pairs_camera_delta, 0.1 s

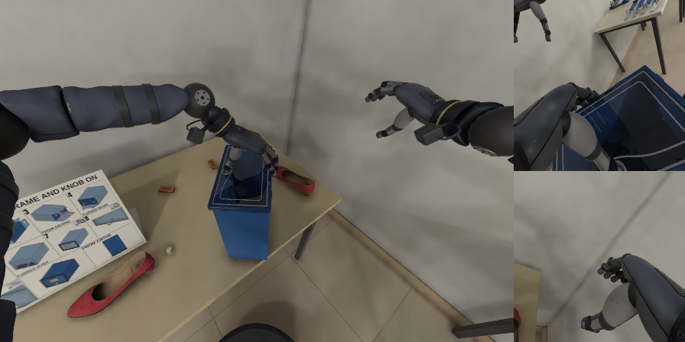R 300 -139 478, -17 10 98, -19 -98 6, 79, tips 15 0 124, 21 94 125, 4 94 126, -13 94 122, -28 95 107. L -12 3 522, 7 75 66, -100 0 10, 96, tips 15 21 118, 21 -107 124, 4 -105 126, -12 -105 122, -27 -99 105. Base. Head 0 45. Camera 694, 0 -71 -71

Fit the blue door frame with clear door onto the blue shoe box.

R: position x=+0 y=+0 z=+0 grip=-1 thumb thumb_x=+0 thumb_y=+0 thumb_z=+0 index index_x=+0 index_y=+0 index_z=+0 middle middle_x=+0 middle_y=+0 middle_z=+0 ring ring_x=+0 ring_y=+0 ring_z=+0 little little_x=+0 little_y=+0 little_z=+0 | L: position x=-1 y=-3 z=+3 rotation rx=+0.0 ry=-6.7 rz=-6.0 thumb thumb_x=-1 thumb_y=-5 thumb_z=+2 index index_x=+0 index_y=+6 index_z=+2 middle middle_x=+0 middle_y=+4 middle_z=+1 ring ring_x=+0 ring_y=+3 ring_z=+0 little little_x=+0 little_y=-1 little_z=-1 | base forward=+0 left=+0 turn_left=+0.0 | head pan=+0.1 tilt=+0.0
